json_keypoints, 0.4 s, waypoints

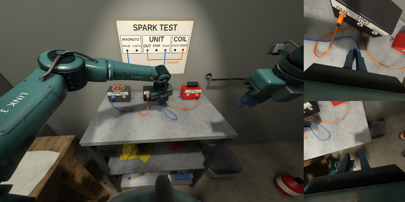R 400 -269 216, 34 4 -94, 9 -100 0, 27. L 590 3 63, 37 -1 -93, 33 -93 15, 11. Camera 116 8 416, 80 7 -60, 9 -100 0
{"right": {"points": [358.5, -273.3, 328.6, 397.5, -245.4, 216.1, 401.9, -292.4, 215.9]}, "left": {"points": [545.2, 4.8, 174.6, 595.0, -11.4, 65.5, 584.7, 17.5, 61.0]}}

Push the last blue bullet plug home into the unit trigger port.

{"right": {"points": [358.7, -273.4, 328.5, 397.6, -245.5, 216.0, 402.1, -292.5, 215.8]}, "left": {"points": [584.0, -18.4, 168.9, 630.9, -40.6, 60.2, 627.5, -20.8, 56.6]}}
